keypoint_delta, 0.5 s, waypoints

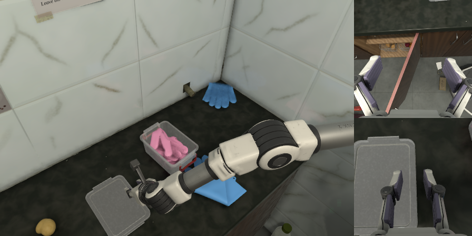R -118 799 480, -45 70 55, 77 -1 64, 35. L 61 525 -90, -50 67 54, 79 11 60, 96. Camera 1705, 2 70 72, 100 -3 0

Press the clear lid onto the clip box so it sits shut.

R497532502499499500499500501 L500500500500500500500500500
